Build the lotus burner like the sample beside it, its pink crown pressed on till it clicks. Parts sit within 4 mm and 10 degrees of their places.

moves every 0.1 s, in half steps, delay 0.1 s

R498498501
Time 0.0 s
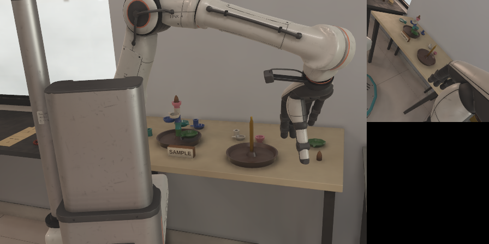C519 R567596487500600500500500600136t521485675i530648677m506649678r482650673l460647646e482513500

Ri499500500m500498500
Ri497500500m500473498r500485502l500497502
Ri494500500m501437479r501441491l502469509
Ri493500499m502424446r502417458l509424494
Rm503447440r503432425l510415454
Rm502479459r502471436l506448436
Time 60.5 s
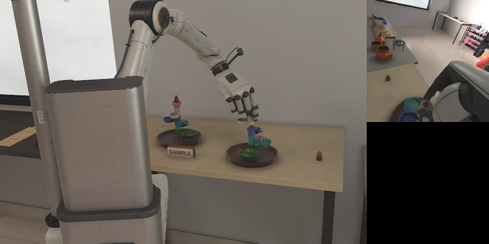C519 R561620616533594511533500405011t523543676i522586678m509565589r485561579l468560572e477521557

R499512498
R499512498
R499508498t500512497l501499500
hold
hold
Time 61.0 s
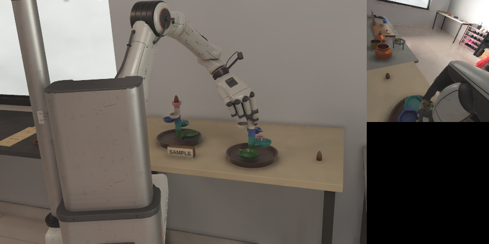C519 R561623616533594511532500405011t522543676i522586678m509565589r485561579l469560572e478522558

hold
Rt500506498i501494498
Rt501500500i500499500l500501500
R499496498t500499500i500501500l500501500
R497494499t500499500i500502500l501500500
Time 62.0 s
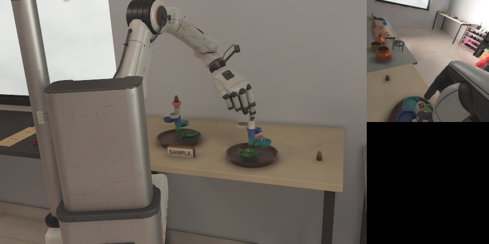C519 R558614618533594511533500405022t522536677i521595678m509563592r485560582l468559574e476520555

R534496584t500493500m500497507r500498507l501498505
R538528588499500498500t500498500m499498510r500500505
R535546585r500500503l501500502
R530564576r500500503
R528576567m500501502l501500502
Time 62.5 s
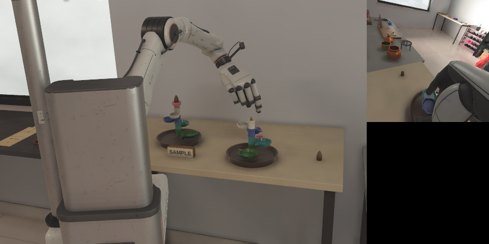C519 R566618640533594510532499405036t522527677i521607678m509561604r486558591l469557581e483534572

R525586557504498498500r500499502l500500502
R522590549m500500501
R518586542504496498500l501499501
R516580537l501499501
R512562525503498496500
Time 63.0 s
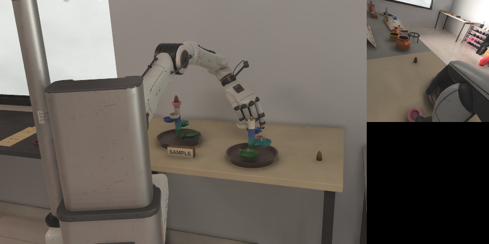C519 R572641654533594511533499405036t522527677i521607678m509562605r486557594l470556584e490557587

R508542516
R503518507
hold
hold
hold
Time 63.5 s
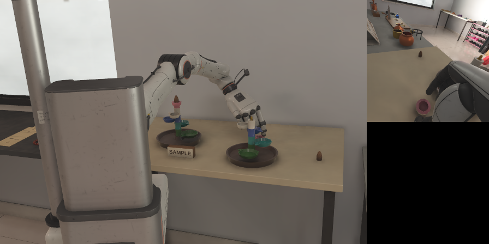C519 R574649657534593511533499406036t522527677i521607678m509562605r486557594l470556584e491567590

R502506495501500502500
R506516488
R504522489503500501500
R500520496
R499518498
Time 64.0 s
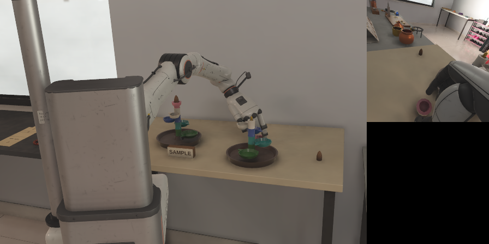C519 R575653656533593513533501406036t522527677i521607678m509562605r486557594l470556584e492566590

R499516498
R499508498
hold
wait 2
Rt500505500i500494499
hold
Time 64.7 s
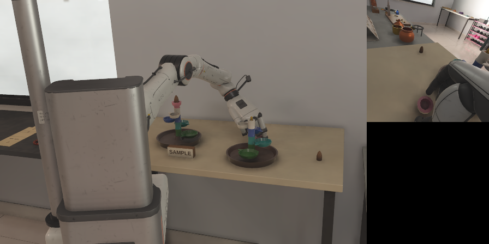C519 R575656656533593513533501406036t522527677i521607678m509562605r486557594l470556584e492567590

Rt500505500i500494500
Rt500504500i500496500
Rt500504500i500496500
Rt500504500i500495500
Rt500504500
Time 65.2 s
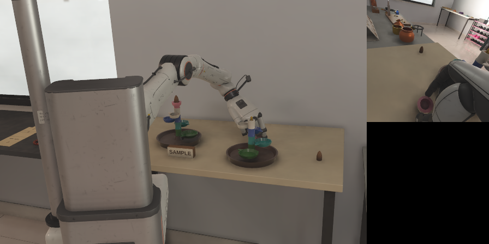C519 R575656656533593513533501406024t522534677i522599678m509562605r486557594l470556584e492567590

Rt499504500i499496500
Rt499499500i499499500
Rt500505499i500493499m500500499r500501499l500500499
Rt501513497i502486497m500500496r500500496l501500496
Rt502519495i503481495m500500495r500500496l501501496
R499486498i502483495m500500495r500500496l501501496
R499466498500498500500t502519496i502482495m500500495r500500496l501501496
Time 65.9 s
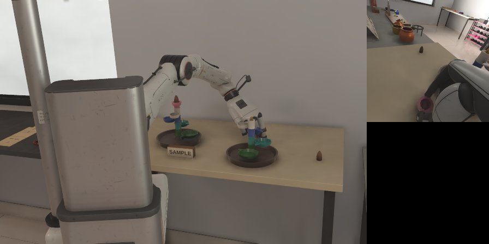C519 R575656656533593513533501406019t522538676i522595678m509562602r486557590l470556581e492567590

R499442498t501518496m500500496r500501496
R497420499500496500500m500500496r500501496l500501497
R498404496500494500500m500500496r500501496l500501497
R497396493498492501500m500500496r500501496l500501497
R494394483497490499500m500500496r500501496l500501497
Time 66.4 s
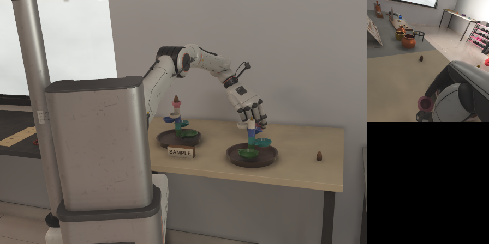C519 R575639656533593514536501407018t522538676i522594678m509562594r486558584l470558576e490558587

R488394470499488498500
R481406451500488500500m500502498r499502498l500501499
R477426433500490500500
R472448420499490498500
R465464406497490499500m500501499r500502499
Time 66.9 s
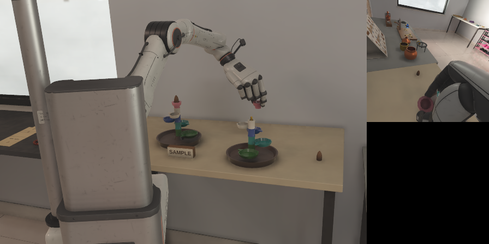C519 R571613646532593517547501411019t522538676i522594678m509563590r486560580l469559573e484535573

R462478398498490501500
R464494402498492501500
R468504415498494501500
R476506436498496501500
R485502460
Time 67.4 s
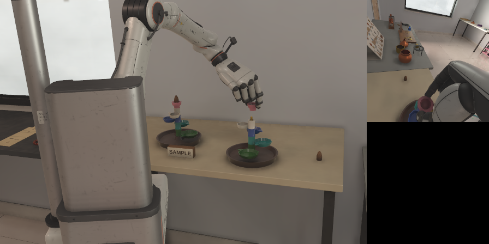C519 R562609621530593521555501417020t522538676i522594678m509564589r486561579l469559573e473516549

hold
R498500496
hold
R499498498498500501500
hold
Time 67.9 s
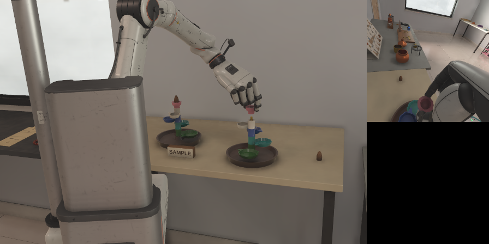C519 R560610617530593520555500417020t522538676i522594678m509564589r486561579l469559573e471514545

hold
hold
R500506500
R502514499
R502518499501500497500
R499514498
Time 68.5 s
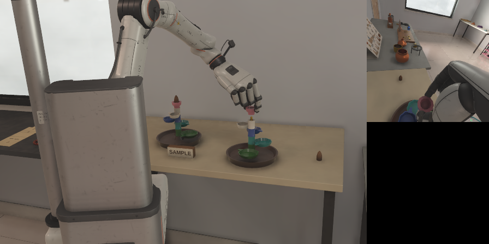C519 R560611617530593520556500417020t522538676i522594678m509564589r486561579l469559573e471515546

R497512499
R499512498
R499514498
R499510498
R499504498
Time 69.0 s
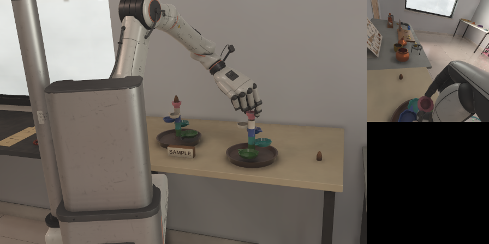C519 R560616617531593520556499417020t522538676i522594678m509564589r486561579l469559573e472515547

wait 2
Rt500509498i501491498
Rt499500500i500499500
R499498498t500499500i500501500
R499496498t500499500i500501500
R499488498t500498500i500502500
R499476498t500498500i500502500
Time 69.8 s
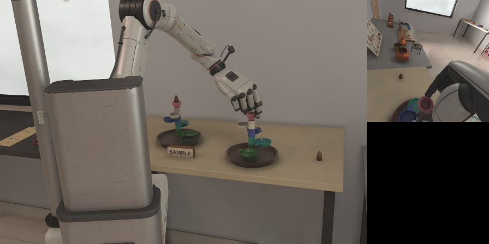C519 R560616616531593520556500417023t522536677i521597678m509564589r486561579l469559573e472515547

R497472499t500494500i500506500m500498506r500497504l501498503
R497474499m500497510r500496505l500498504
R499486498m500497511r500498508l501497508
Rm500500509r500499506l500499505
Rm500502505
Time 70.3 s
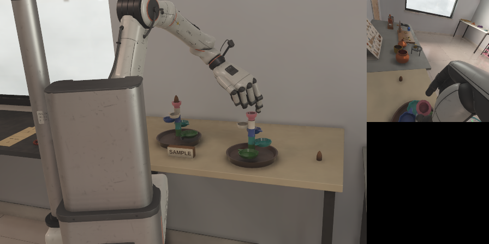C519 R560610616531593520556500417030t521530677i521603678m509561600r486558587l469556579e471514545

Rm500501503r500500503l501500502
Rm500500502r500500503l501500502
Rr500500503l501500502
Rt500506500i500494500r500500503l501499503
Rt500511500i500488500m500500501
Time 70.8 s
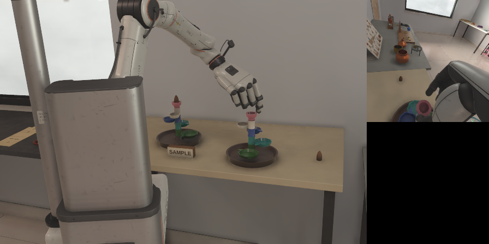C519 R560611616531593520556500417031t521530677i521603678m509562605r486557592l470556583e471514546

Rt500512500i500487500
Rt500511500i501487500
Rt500510500i501494500
Rt500508500i501494500
Rt500504500i500496500
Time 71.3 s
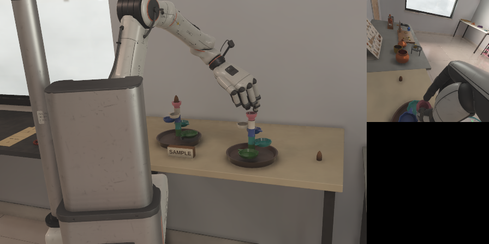C519 R560611616531593520556500417005t522547677i523586679m509562605r486557594l470555585e471514546

Rt500501499i500496499
Rt500509497i501489497m500500497r500500497l500501498
Rt500501500i500499500m499500500r500499500l500501500
R500502500m500500501r500500501l500500501
R500510500i499505501
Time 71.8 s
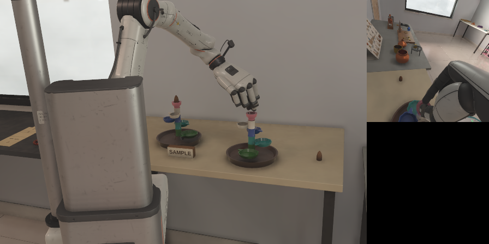C519 R560611616531593520556500417000t522553676i523579677m509562604r486557593l470556584e471514546

R497516499
R497518499
R498522496t499499500
R499528498
R499532498i500501501
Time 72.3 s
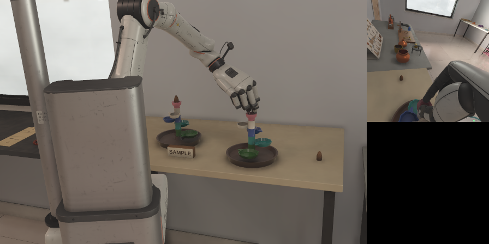C519 R560612617531593521556500417000t522551676i523581678m509562606r486557594l470555585e471515546

hold
Rt499502500i500499500m500500499r500500499l500500499
Rt499506499i500494498m500500496r500500496l500501497
Rt499508498i501492497m500499495l501501496
R502522499t499505499i500494498m500499497l501500498
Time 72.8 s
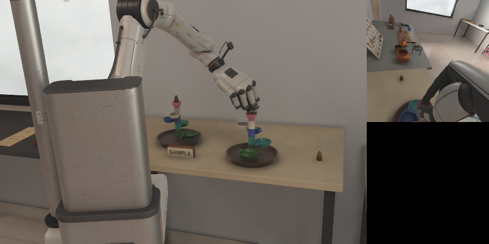C519 R560613617531593521556500417000t523553676i523579677m509562603r486557591l469556583e471515546

R505504496t498493501i499509501m500500501r500500501l501499501
R505486496t497481501i498521502m500500503r500500503l500500502
R503474496t497479501i498522502m500500503l500500503
R507466497m499501502r500500502
R518466496500498500500
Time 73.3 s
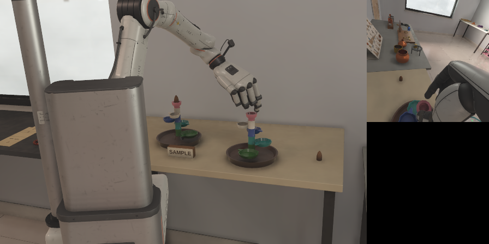C519 R560609617530593520556500417021t521536676i522597678m509561604r486557593l470556584e471514545

R540472492500494500500
R564480485500492500500
R582492481500492500500
R592502480500492500500
R594518479502492499500
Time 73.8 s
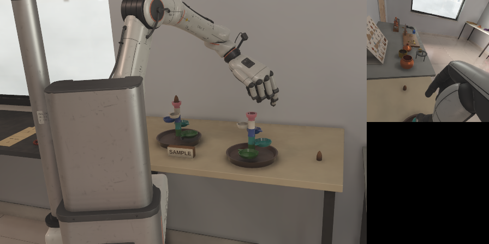C519 R576604613528594521561500420027t521533677i522599678m509562605r486557594l470556585e474515544

R592532480501492497500
R583546480501492497500
R576558483501492497500
R570566484501492497500
R564572485501492497500
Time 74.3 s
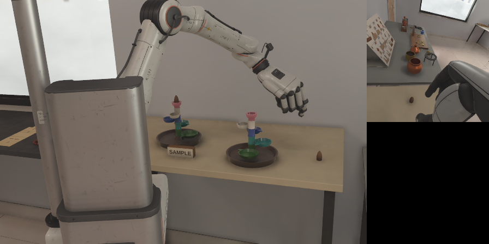C519 R599616609526594523567500426027t521533677i522599678m509562605r486557594l470556585e487520548

R559576485501492497500
R556582486501492497500
R549580487501492497500
R543574488502494499500
R533560491502494499500
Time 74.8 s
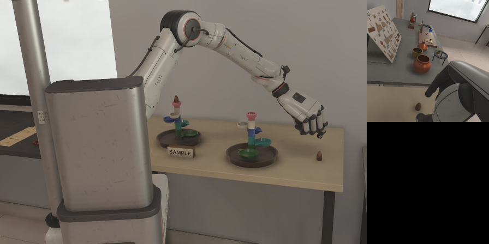C519 R615637605524594525573500431027t521533677i522599678m509562605r486557594l470556585e500529552

R523540493501496497500
R512520497
R504508498
hold
hold
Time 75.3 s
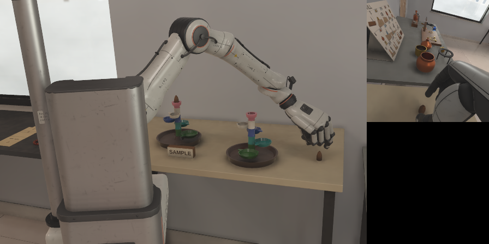C519 R620646604524593526574500433027t521533677i522599678m509562605r486557594l470556585e506535554

hold
R503514496
R507528492502500499500
R505536493
R502532495
R498528496
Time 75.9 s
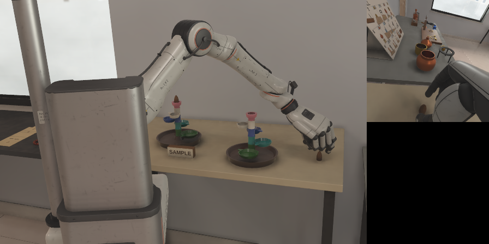C519 R622651603524593527574500433027t521533677i522599678m509562605r486557594l470556585e508537554

R499524498
R498512501
R497502499
hold
hold
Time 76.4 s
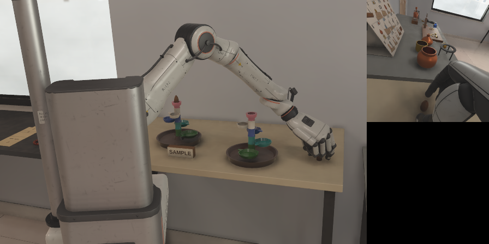C519 R622656603524593527574500433027t521533677i522599678m509562605r486557594l470556585e509540555

Rt501503500i500496500
Rt501506500i500494500
Rt500505500i499494500
Rt500504500i500494500
Rt500504500i500493500
Rt500504500i501493499
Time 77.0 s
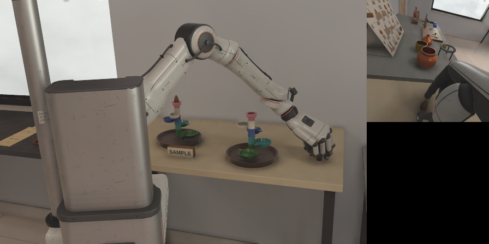C519 R622656603524593527574500433018t521539677i522593679m508562605r486557594l470556585e509539555

Rt500504500i501493499
Rt499504500i500494500
Rt500504500
Rt500504500i500496500
Rt500501500i500499500
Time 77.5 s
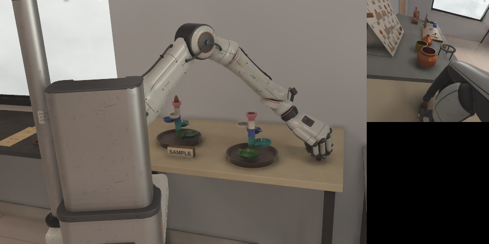C519 R622656603524593527574500433007t521545677i522583678m508562605r486557594l470556585e509539555

Rt500503499i500495499l500500499
Rt500507498i501492497m500500496r500501496l500500497
Rt501510497i502489496r500500496l501500496
R497494499m501500495r500500496l501501496
R497478499t501511497m500500496r500500496l501501496
